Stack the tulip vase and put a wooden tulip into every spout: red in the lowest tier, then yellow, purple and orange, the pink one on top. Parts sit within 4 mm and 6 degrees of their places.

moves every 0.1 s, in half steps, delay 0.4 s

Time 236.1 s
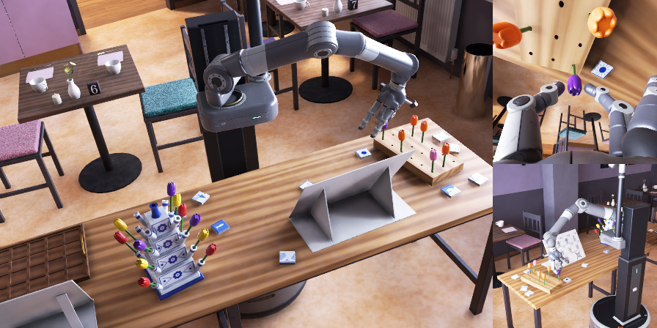C537 R612791687484597517428500431036t500469676i530625657m500528678r470624657e543677641

R498498501t500502499m500497499
R498496501t500505497i500497503m500491496r500497503
R500490500t500509497i500493506m500486494r500493506
R500472500t500510497i500493506m500485494r500493506e494486496
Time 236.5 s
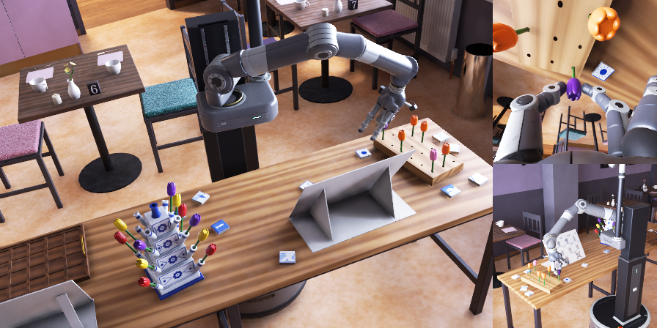C537 R612794686484597517428500431025t500473676i530625657m500521679r470624657e544679641

R500450500t500510497i500492506r500492506e490474496
R499438498i500492506r500492506e486466497
R493436494i500492506r500492506e481462495
R473448477i500492505r500492505e470454480
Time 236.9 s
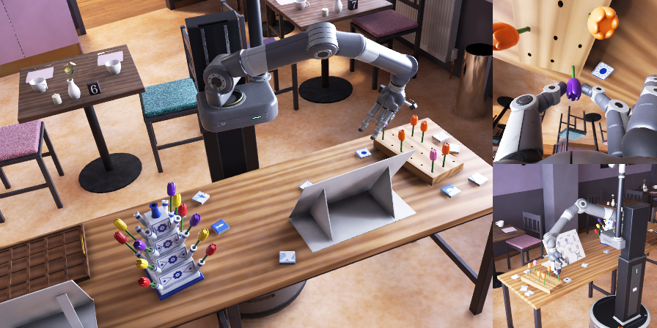C537 R612792686484597517428500431023t500474676i530621661m500520678r470620661e543678641

R449460456i500492505r500492505e459446463
R432464442499500498500i500493504r500494504e445436452
R430466441498500496500i500492504r500493504e438434455
R454478463e459460474
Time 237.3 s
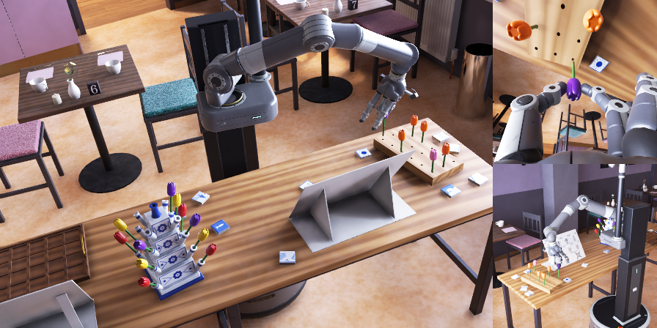C537 R611779685485597517428501431022t500474676i530611668m500520678r470611668e540671640

R484492487i500494503r500498501e488490492
Ri500494503r500498501
hold
R494496496
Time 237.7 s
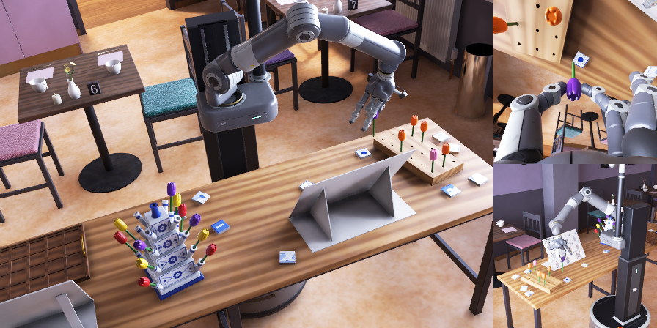C537 R597772673487598516428502431022t500474676i530602673m500520678r470603673e528657631

R464484472499500498500
R434470445498500494500r500498501
R416464433498500494500
R414464434498500494500e410438473
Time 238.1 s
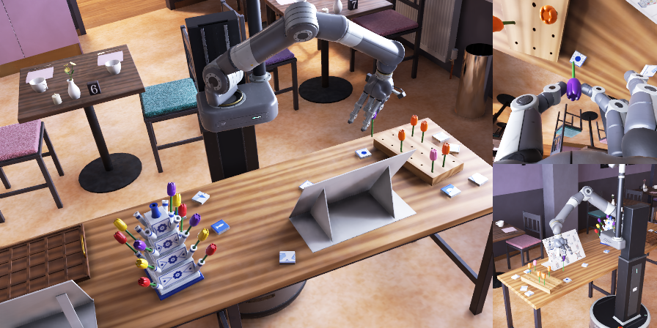C537 R597772673486598516428501431022t500474676i530596676m500520678r470600674e526655630

R415466438498500496500e408442478
R415468436498500496500e407444491
R413468437498500496500e406446503
R414468439498500496500e403450512
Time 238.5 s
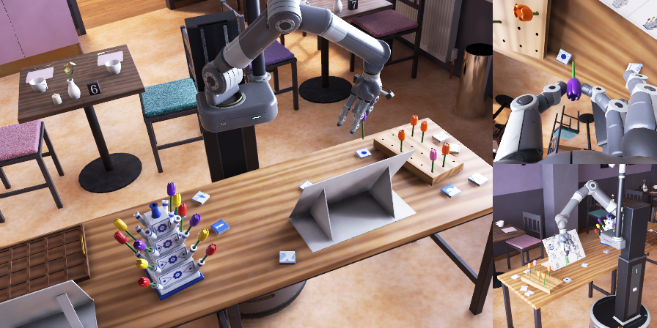C537 R582766661490598515428503431022t500474676i530595676m500520678r470599675e514645625

R414468439498500496500
R412470439498500496500e410448559
R412470441498500494500e422448589
R415470442498500494500e434456595
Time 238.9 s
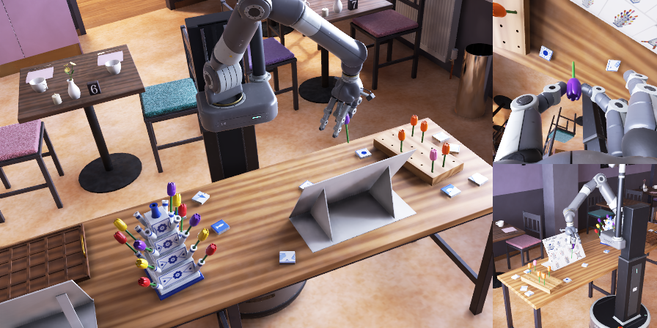C537 R563759647495599513428505431022t500474676i530595676m500520678r470598675e493632623

R415472442498500496500
R413474443498500496500
R411474444498500494500
R410472447496500495500
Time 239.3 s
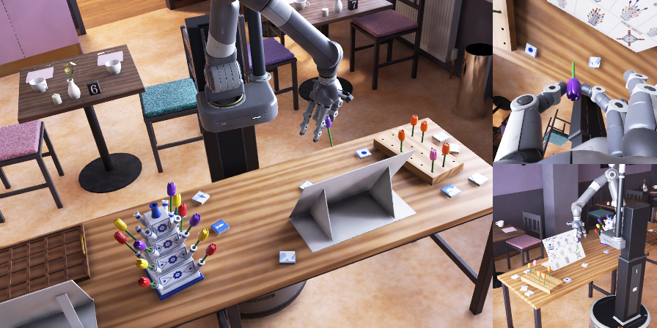C537 R544752634500599511428508431022t500474676i530595676m500520678r470598675e472620636

R410472445496500495500
R407474444498500496500
R405476444498500496500
R404476443498500494500
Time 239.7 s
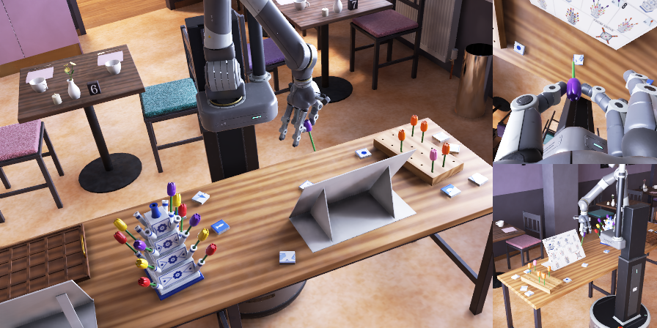C537 R525746622505599509428510431022t500474676i530595676m500520678r470598675e463614660

R406478446498498494500
R406478446497498497500
R403478445497500497500
R401480446498500496500
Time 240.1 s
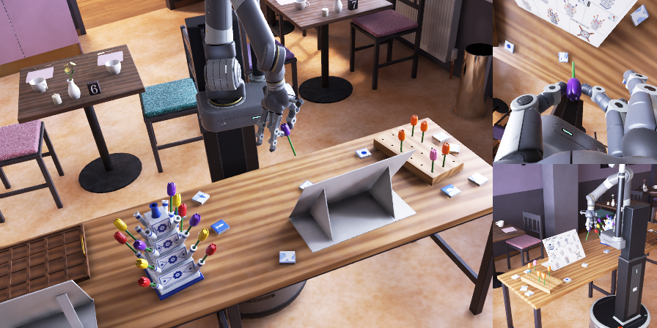C537 R505740609511599507428513431022t500474676i530595676m500520678r470598675e463615677

R400482449498500496500
R400482447497500497500
R400482449497500497500
R401484450498500496500
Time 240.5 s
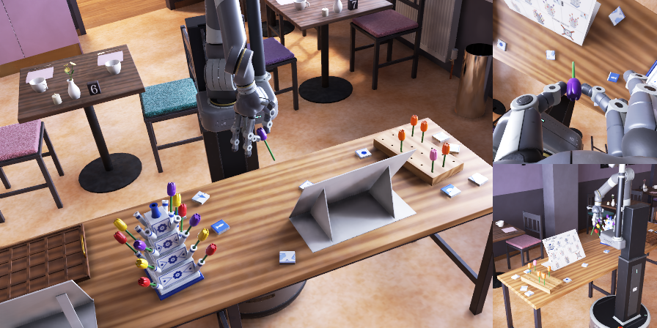C537 R484735598516599505429515431022t500474676i530595676m500520678r470598675e462615678

R398486449498500496500
R398486449497500497500
R400486453497500497500
R400488453498500496500
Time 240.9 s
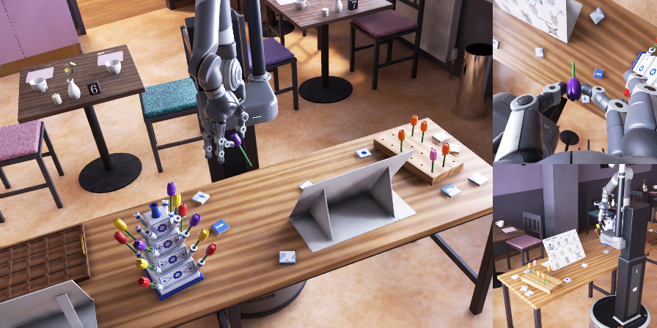C537 R463731587521598503430517431022t500474676i530595676m500520678r470598675e459614671

R400490453498500494500
R398490454496500495500
R397490456497502497500
R397494456498502496500
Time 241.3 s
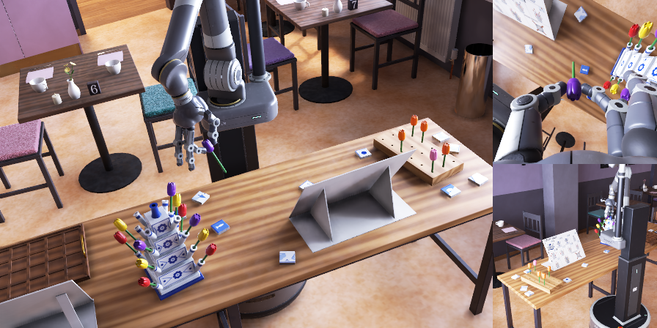C537 R443728578524597502431518430022t500474676i530595676m500520678r470598675e454614659

R399496456498500496500
R399498456497500497500
R398500458497500497500e439532448
R398502458
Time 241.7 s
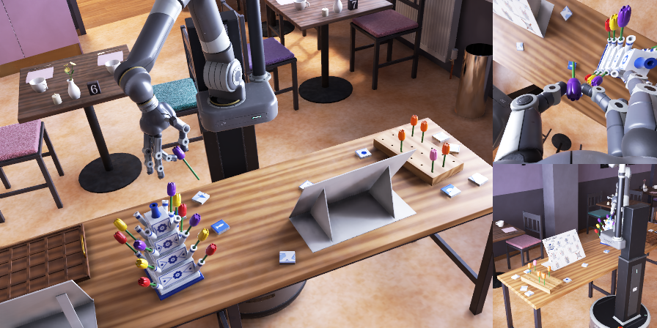C537 R418725566528596500431520430022t500474676i530595676m500520678r470598675e445617645

R397506456497502499500
R400510458
R402516457
R403524456
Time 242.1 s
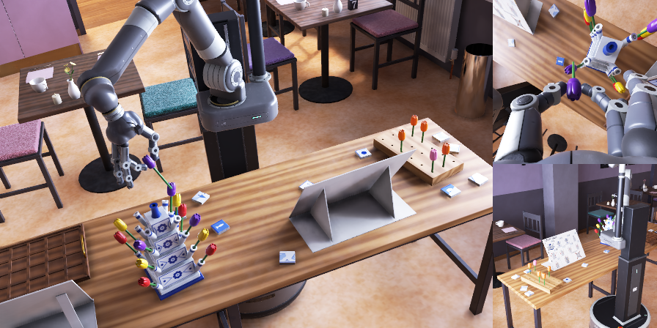C537 R396725557532595499432522430022t500474676i530595676m500520678r470598675e432623632

R418538459
R440550465
R474552474
R502546484
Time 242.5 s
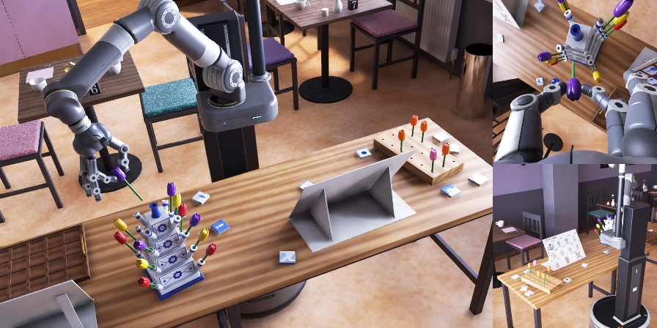C537 R373728547532595498432522430022t500474676i530595676m500520678r470598675e418634619

R512528493
hold
hold
hold
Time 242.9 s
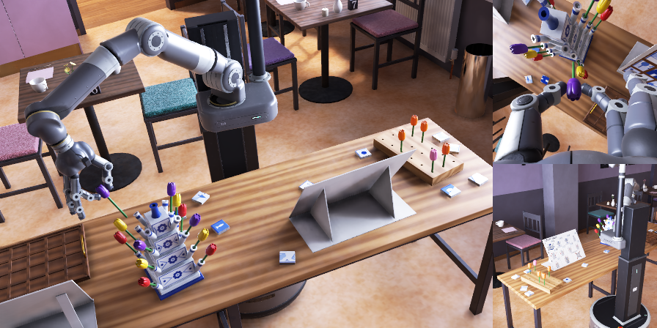C537 R363738540532595498432522430022t500474676i530595676m500520678r470598675e407647610

R509512496502498499500
R517526493501496497500
R520532491
R517530495
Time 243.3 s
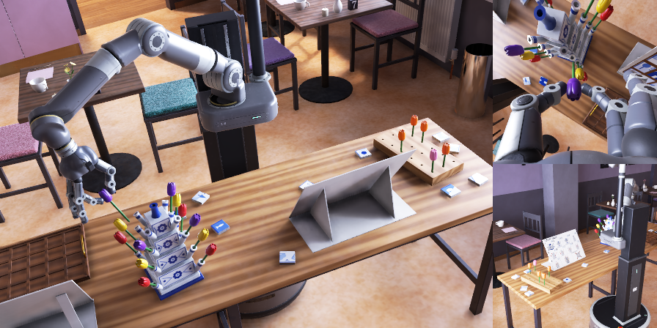C537 R364740540532595498432521430022t500474676i530595676m500520678r470598675e408647610

R521532498
R522536495
R521536493
R517530495500500500500
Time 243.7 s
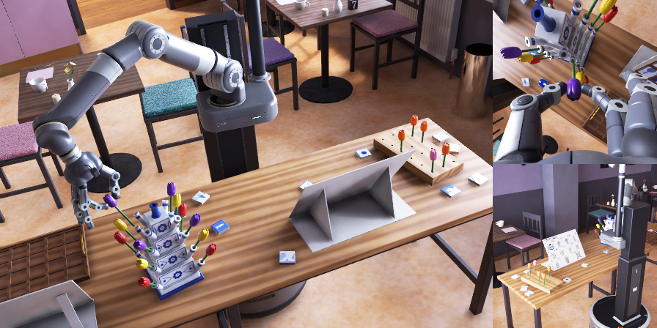C537 R367745538533594499433522429022t500474676i530595676m500520678r470598675e408648608

R511518500
hold
hold
hold
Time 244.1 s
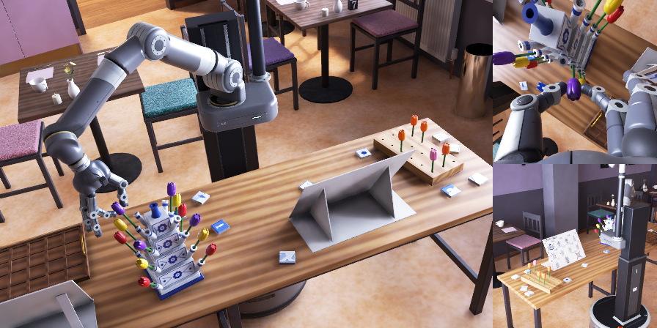C537 R372753537533594499433523429022t500474676i530595676m500520678r470598675e409649606

R500500500t500508498m500490497
R500502500t500503499m500497499
Rt500499500m500501500
Rt500498500m500502500
R500498500t500496500m500502500
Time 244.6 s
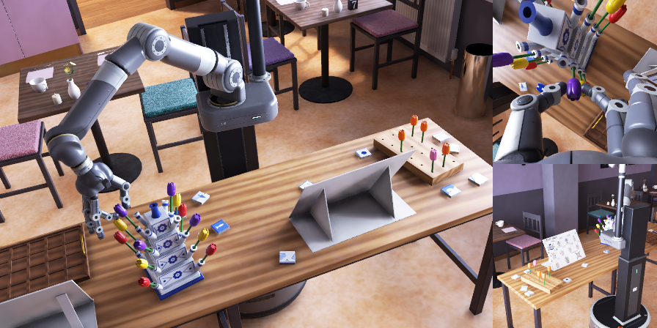C537 R372755537533594499433523429022t500474676i530595676m500520678r470598675e409649606

R498492501t500495500m500503500
R486474504t500490500i500514492m500511500r500513492
R474456506t500493500i500519489r500519488
R476448510i500520488r500520487
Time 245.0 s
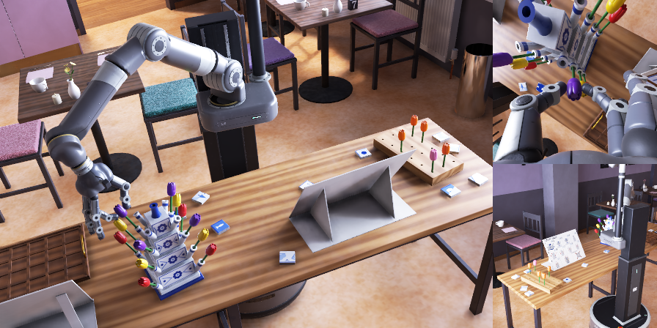C537 R372755537533594499433523429026t500473676i530595676m500522678r470598675e409650606

R489452515502500499500i500517488r500514489
R521460528i500512491r500509493
R554466540
R581474548i500504497
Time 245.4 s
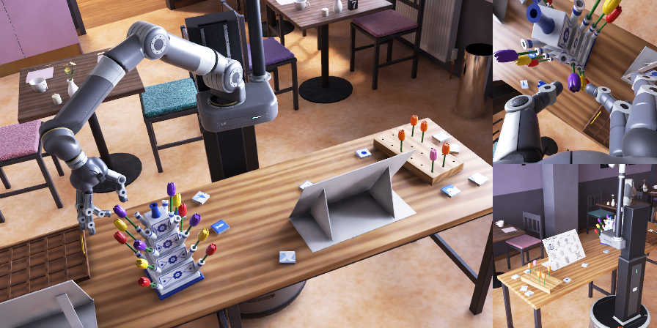C537 R369748538533594499433522429044t500465676i530609669m500532678r470612667e408649607

R586482549501498502500r500505496
R555492529
Ri500501499r500502498
R499502498502500499500i500502498
